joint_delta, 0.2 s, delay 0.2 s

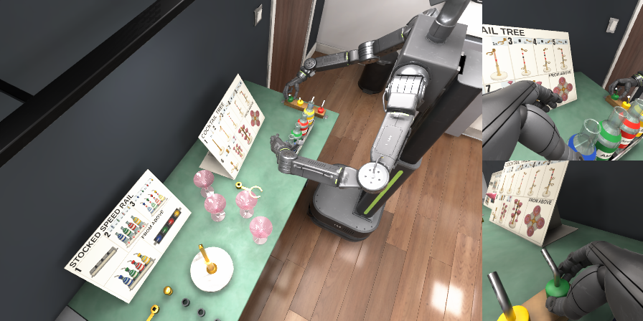R joints 33 18 -44 49 103 -45 -37, 542 -51 46, -26 64 -73, 87 48 10, 24, tips 13 20 104, 20 55 105, 5 58 105, -9 34 52, -17 33 47. L joints -19 63 6 93 124 -55 -20, 404 352 201, -15 -76 -64, -98 19 0, 81, tips 13 11 103, 17 -89 104, 3 -90 105, -10 -90 102, -24 -88 86. Torso joints 881. Base. Camera 185 1083 1205, 29 -46 -84, -87 -49 -3

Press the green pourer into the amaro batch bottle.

R507567443653472537642485t501510498i499496499m500493498r500500498l500500498 L499501501501500500501500t500500500i500500500m500500500r500500500l500500500 B500500500
